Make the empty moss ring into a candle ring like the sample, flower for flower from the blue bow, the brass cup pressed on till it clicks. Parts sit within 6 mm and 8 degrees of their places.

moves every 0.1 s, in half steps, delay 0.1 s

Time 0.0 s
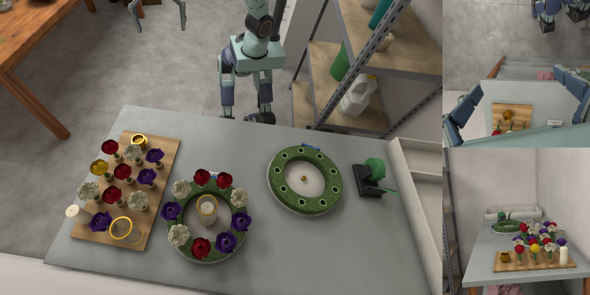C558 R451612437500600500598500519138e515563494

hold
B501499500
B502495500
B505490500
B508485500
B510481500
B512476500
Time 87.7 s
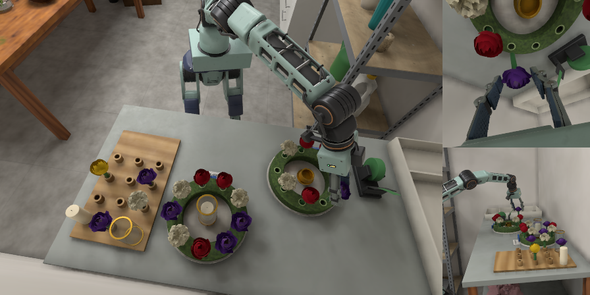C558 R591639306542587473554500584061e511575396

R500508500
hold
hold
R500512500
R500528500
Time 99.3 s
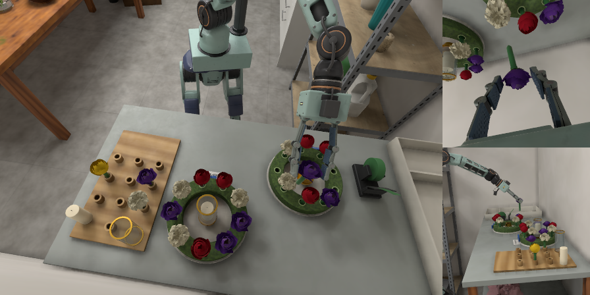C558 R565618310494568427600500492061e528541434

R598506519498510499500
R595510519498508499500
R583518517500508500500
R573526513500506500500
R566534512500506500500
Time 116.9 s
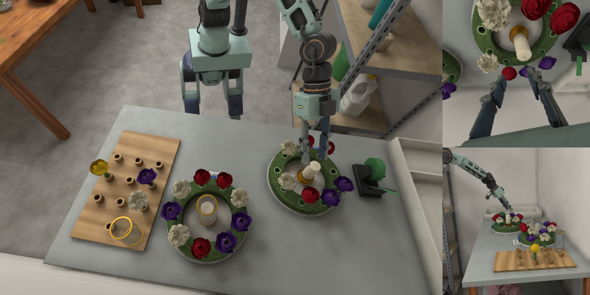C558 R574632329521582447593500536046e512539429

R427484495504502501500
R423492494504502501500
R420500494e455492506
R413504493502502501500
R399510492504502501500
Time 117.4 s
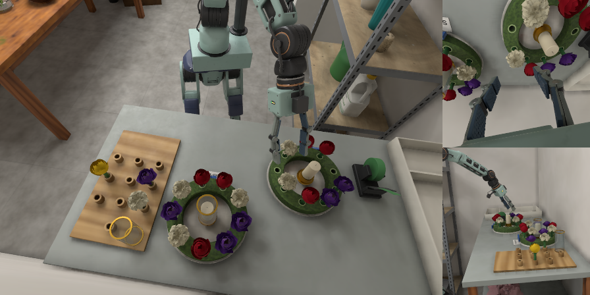C558 R556629327519584449594500535073e501535432

R399514492506502502500
R396514492506504502500
R396514492504504501500
R396514492504502501500
R395514493504502501500
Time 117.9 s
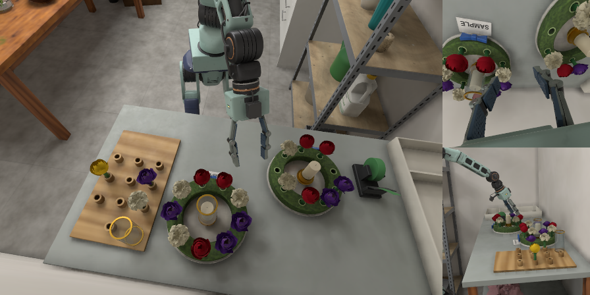C558 R528632325517586451594500533073e489535433

R397514493504504501500
R396514492506504502500
R399514492
R396514492503502503500
R395512493504504501500e449518495
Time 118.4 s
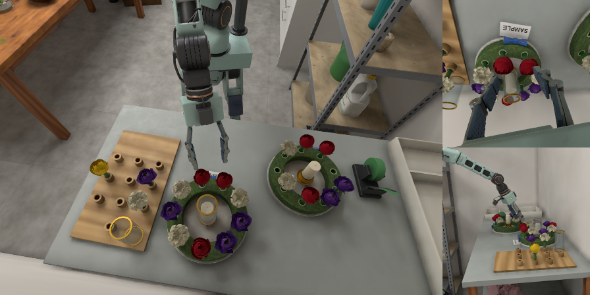C558 R497637323514588455595500531073e476537433

R396514492506504502500e448522492
R396514492
R399514492503502503500
R397512493
R403512493503502500500
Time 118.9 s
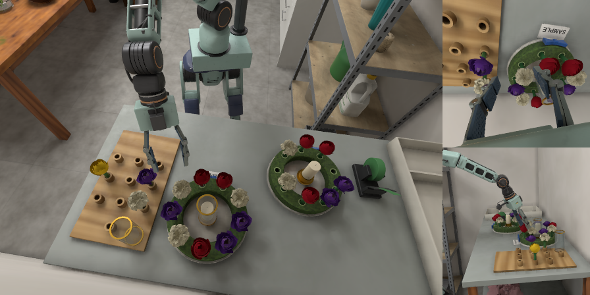C558 R469640321512590458596500528073e463543432

R413512493502502501500
R436510495502502501500
R460506497
R480502499
hold
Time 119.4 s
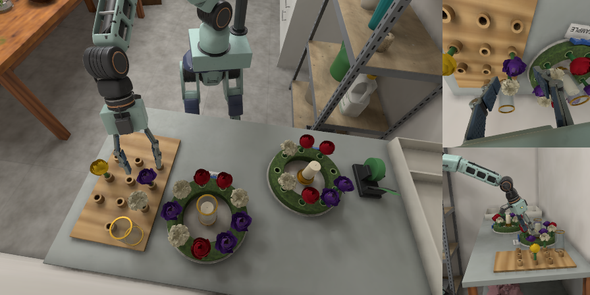C558 R451643320512591460596500527073e454549430

hold
hold
hold
R504516490
R507532482
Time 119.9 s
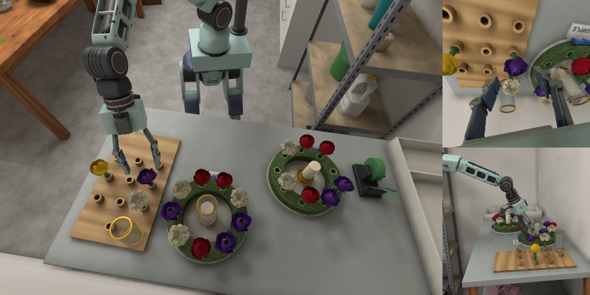C558 R451643320511591459596500527073e454549430

R507546482
R504548490
R501540496
R500524500
R500512500
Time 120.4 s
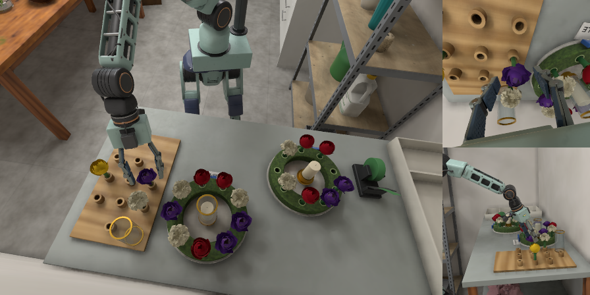C558 R452654316511591460596500527073e453554424

hold
hold
R500498500500500500487
hold
hold
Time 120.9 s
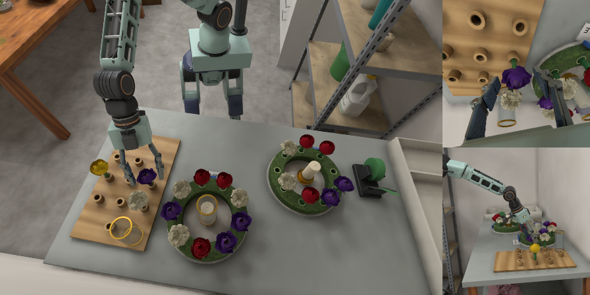C558 R452655316511591459596500527072e452555424

hold
hold
hold
R500484500
R500468500
R500472500
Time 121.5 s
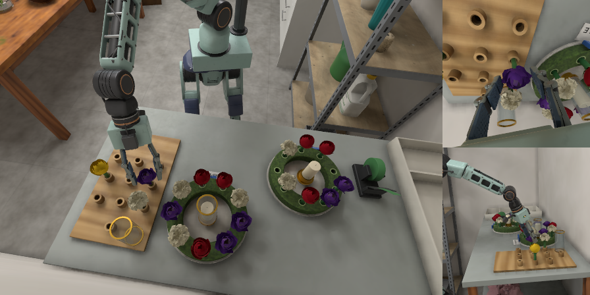C558 R452654316511591460596500527061e453554424

hold
hold
R502476501
R504450501
R510434501
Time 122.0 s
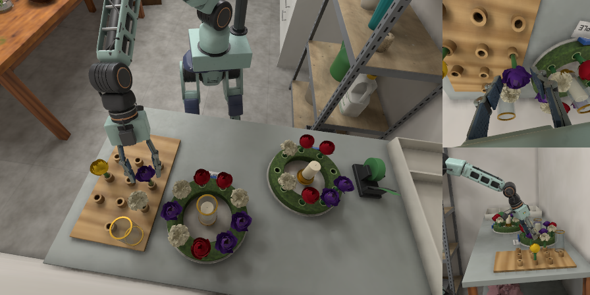C558 R452648316511591460596500527061e454552426

R517432502500502500500
R526436504
R534442506500502500500
R543452505500502500500e524478515
R552458508500504500500e527478515
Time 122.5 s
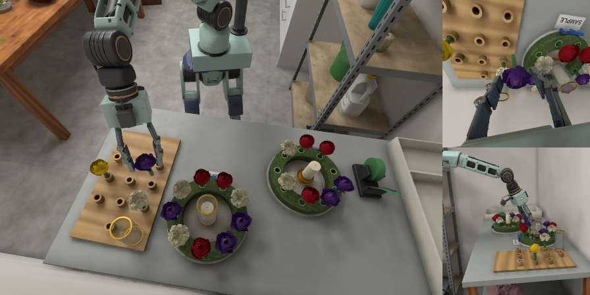C558 R457631317511591459597500526061e460545430

R560466510e532476515
R567472511500502500500e536476513
R580478511501504498500e540476511
R586484514e543478511
R598490516500504500500e546478511
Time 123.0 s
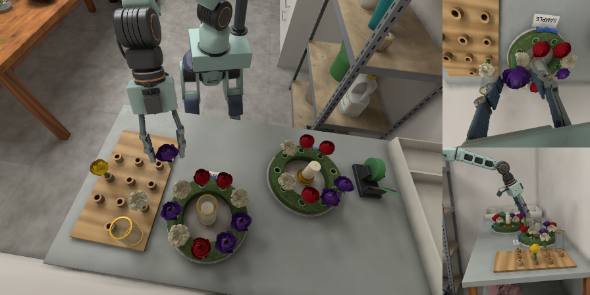C558 R472623320510591459597500523061e469539434

R605494517500506500500e547482509
R610496516500506500500e550484506
R612496518500506500500e549488505
R612496518500506500500
R607496517500506500500
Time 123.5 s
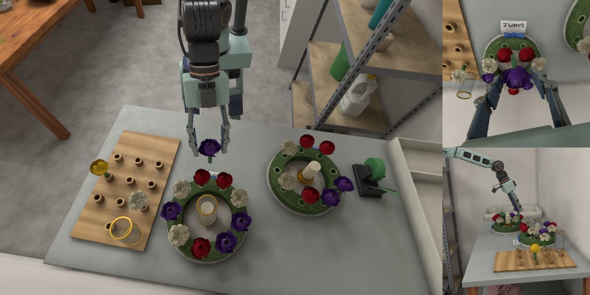C558 R503620324507591458598500518061e482534437

R610496516501506498500
R605498517501506498500
R596500515500504500500
R586504514500504500500
R579512513500504500500
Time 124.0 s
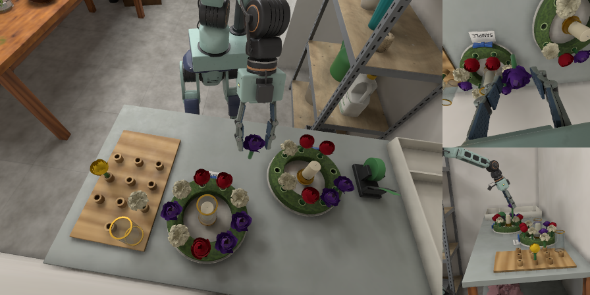C558 R532620329505591458599500512061e494534436

R575520512500504500500
R567528511
R556534509498502499500
R546542508498502499500
R537548506500502500500e518516476
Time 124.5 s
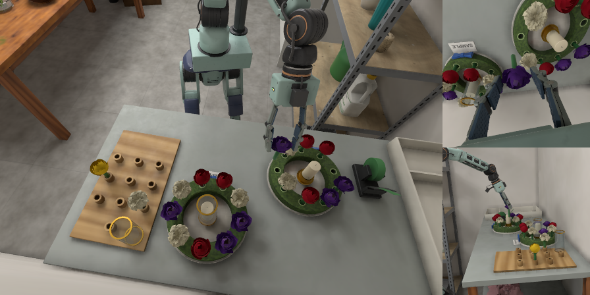C558 R551626332504591458600500509061e503536431

R529556504500502500500e515518473
R519560503500502500500
R510552504
R504536501
R500520500
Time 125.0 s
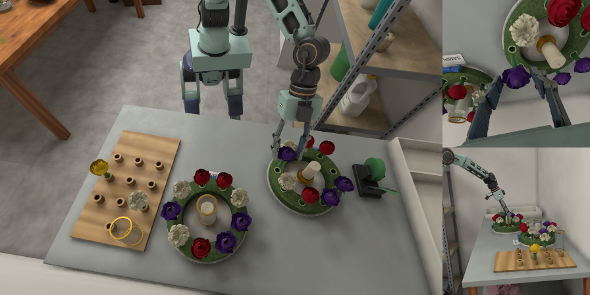C558 R558640333502591458600501507061e508540426

hold
hold
hold
R500514500500502500500
R500528500
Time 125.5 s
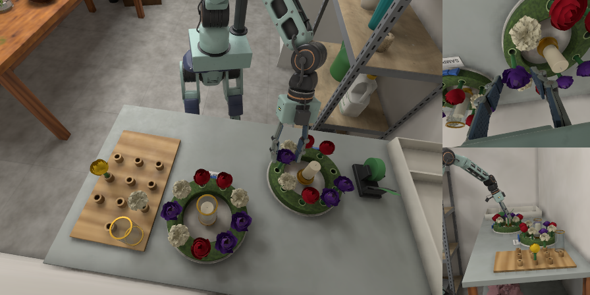C558 R558643333503591458600500507061e508541425

R500540500
R497542500
R499534502
R500524500
R500512500
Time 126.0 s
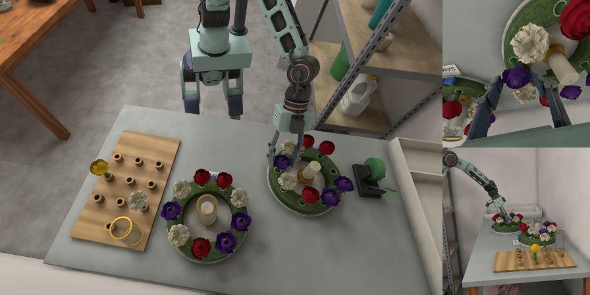C558 R558653333502591458600500506061e510543422

hold
hold
R500500500501500498508
hold
R500500500500500500500
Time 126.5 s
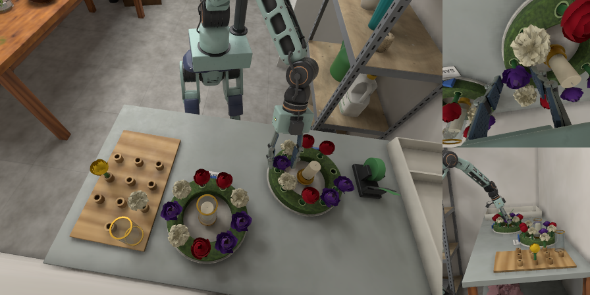C558 R558654333503591458600500506061e511544421

hold
hold
hold
hold
hold
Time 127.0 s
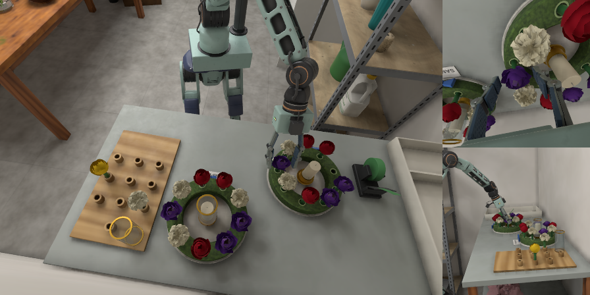C558 R558654333503591458600500506069e511544421

R498478499
R497458497
R490452496
R478458494
R460460489
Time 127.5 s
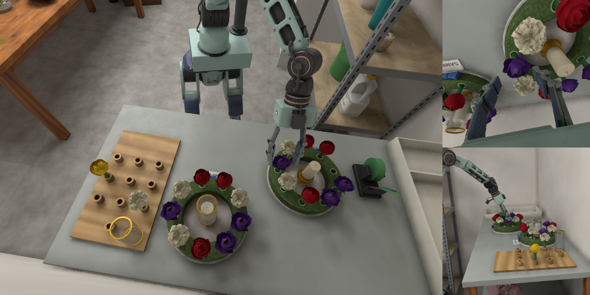C558 R556646332503591458600500506069e509542424

R441464483
R425472477
R413480475500500500494
R403484471e449496504
R400490472e448500499
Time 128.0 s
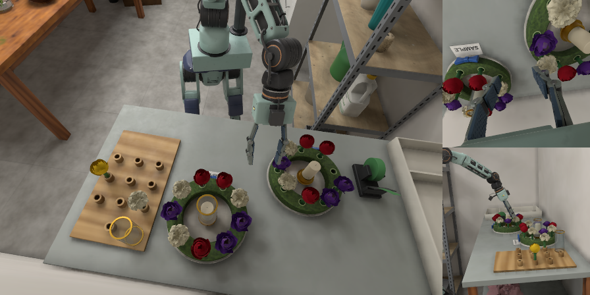C558 R537638327503591458600500506066e500538427

R397496469
R397496469
R393496468
R396496470
R397498469
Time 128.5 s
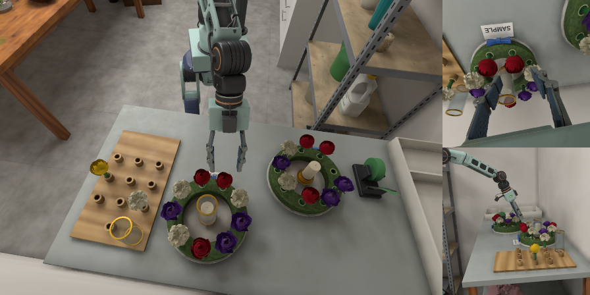C558 R512636319503591458600500506063e486539426

R394498469500500500500
R396496470
R394496469e447526488
R397498469e447530485
R394500469
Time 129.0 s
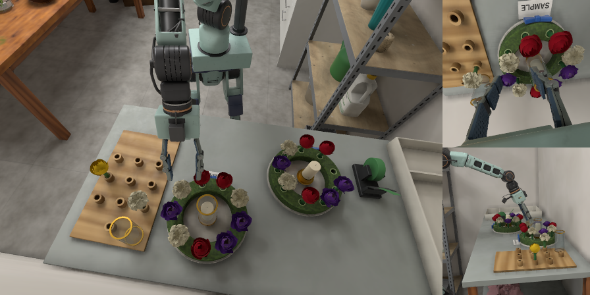C558 R480635310503591458600500507063e472545424

R397504469
R400508472
R414514473
R432518478
R455522488
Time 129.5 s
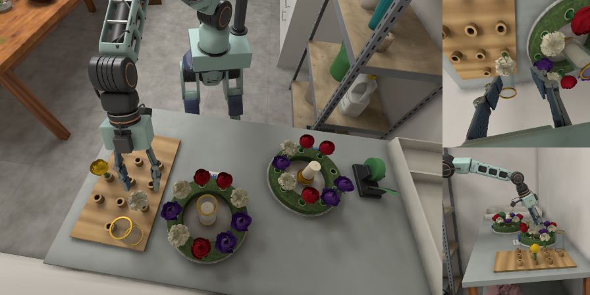C558 R456637303503591458600500506063e460555418

R477524493
R491514498
R498506499
hold
R500500500
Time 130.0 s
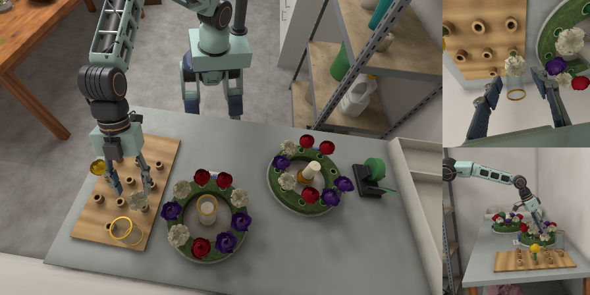C558 R449641301503591458600500506063e457559416

R500502497
R501516490
R502532483
R502544483
R502548489
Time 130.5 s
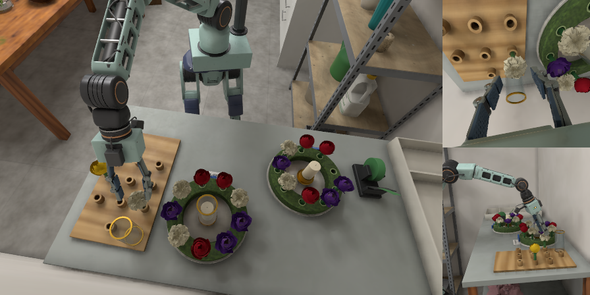C558 R449645299503591458600500506063e457562414

R500538494
R501528498
R500514500
hold
hold
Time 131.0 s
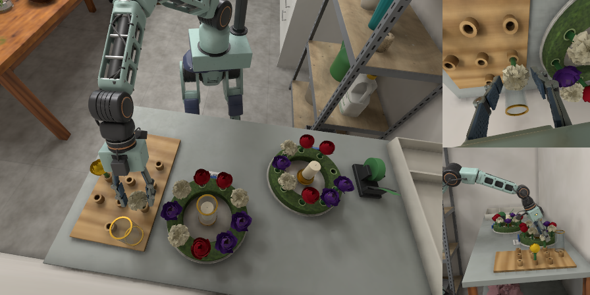C558 R450654298503591458600500506063e457566411

R500498500500500500487
hold
hold
hold
hold
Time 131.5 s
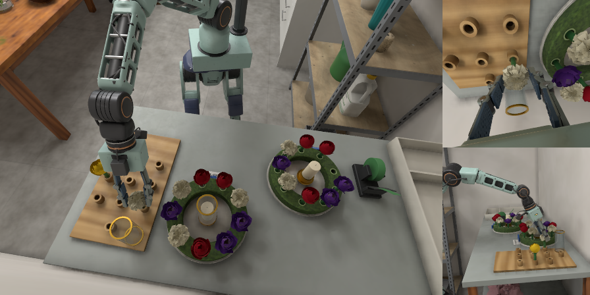C558 R450654298503591458600500506052e457566411

hold
R500484500
R500468500
R500474500
R500490500
hold
